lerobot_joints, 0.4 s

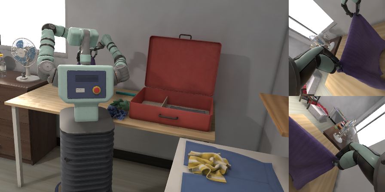R joints 98 35 -30 44 112 -102 0, 688 -119 320, 4 7 -100, 54 84 8, 0, tips 12 36 102, 14 50 104, 4 48 104. L joints 151 35 -109 97 128 -94 134, 498 0 321, 5 8 -100, -92 -38 -7, 0, tips 13 -37 102, 14 -49 105, 4 -47 104. Torso joints 187. Base. Camera -1589 150 748, 90 -30 -31, -29 -95 8
{"right_j1.pos": 98.2, "right_j2.pos": 34.8, "right_j3.pos": -29.6, "right_j4.pos": 43.6, "right_j5.pos": 112.1, "right_j6.pos": -101.8, "right_j7.pos": 0.4, "right_grip.pos": 0, "right_thumb_x.pos": 12.4, "right_thumb_y.pos": 36.1, "right_thumb_z.pos": 102.1, "right_index_x.pos": 13.9, "right_index_y.pos": 49.6, "right_index_z.pos": 104.3, "right_middle_x.pos": 3.7, "right_middle_y.pos": 48.4, "right_middle_z.pos": 104.2, "left_j1.pos": 150.6, "left_j2.pos": 34.7, "left_j3.pos": -109.4, "left_j4.pos": 97.3, "left_j5.pos": 128.3, "left_j6.pos": -94.4, "left_j7.pos": 133.6, "left_grip.pos": 0, "left_thumb_x.pos": 12.9, "left_thumb_y.pos": -37.2, "left_thumb_z.pos": 101.8, "left_index_x.pos": 13.9, "left_index_y.pos": -49.5, "left_index_z.pos": 104.6, "left_middle_x.pos": 3.7, "left_middle_y.pos": -46.6, "left_middle_z.pos": 103.6, "t1.pos": 186.9, "forward.pos": 0.0, "left.pos": 0.0, "turn_left.pos": 0.0}

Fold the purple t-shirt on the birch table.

{"right_j1.pos": 98.5, "right_j2.pos": 35.1, "right_j3.pos": -29.6, "right_j4.pos": 44.0, "right_j5.pos": 112.2, "right_j6.pos": -102.0, "right_j7.pos": 0.7, "right_grip.pos": 0, "right_thumb_x.pos": 16.0, "right_thumb_y.pos": 57.3, "right_thumb_z.pos": 91.0, "right_index_x.pos": 16.3, "right_index_y.pos": 31.9, "right_index_z.pos": 96.5, "right_middle_x.pos": 3.6, "right_middle_y.pos": 41.8, "right_middle_z.pos": 100.5, "left_j1.pos": 151.0, "left_j2.pos": 34.9, "left_j3.pos": -109.3, "left_j4.pos": 97.5, "left_j5.pos": 128.5, "left_j6.pos": -94.6, "left_j7.pos": 133.6, "left_grip.pos": 0, "left_thumb_x.pos": 15.8, "left_thumb_y.pos": -56.9, "left_thumb_z.pos": 91.2, "left_index_x.pos": 16.8, "left_index_y.pos": -30.8, "left_index_z.pos": 96.4, "left_middle_x.pos": 4.1, "left_middle_y.pos": -40.6, "left_middle_z.pos": 100.6, "t1.pos": 186.3, "forward.pos": 0.1, "left.pos": -0.1, "turn_left.pos": 0.0}
